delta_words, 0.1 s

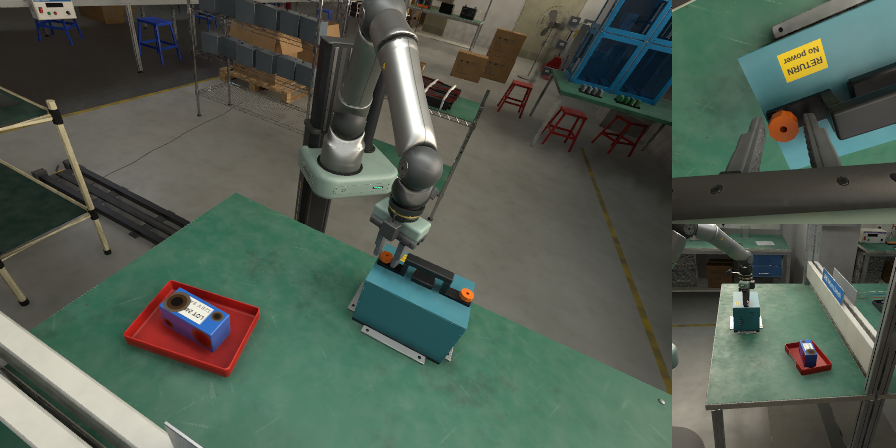R 200 487 511, 0 100 0, 74 0 -67, 36. Base. Camera 662, 11 63 77, 98 -17 0

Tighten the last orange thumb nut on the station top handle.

R right 0 ccw 26
